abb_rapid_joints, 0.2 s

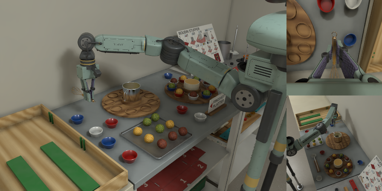R joints -3 107 -99 51 -66 93 -125, 796 337 921, -6 7 -100, 3 100 6, 10. Torso joints 613. Base. Camera -85 892 1445, 62 -64 -45, -71 -71 2
MoveAbsJ [-3.1,107.0,-99.2,50.9,-66.0,92.8,-124.7], vmax, fine, tool0;
g_MoveTo 10.4;
Set_torso [612.6];
Set_base [0.0,0.0,0.0];

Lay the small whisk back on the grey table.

MoveAbsJ [-1.9,107.2,-103.7,58.8,-69.5,86.3,-123.8], vmax, fine, tool0;
g_MoveTo 0.0;
Set_base [-0.1,0.2,0.0];
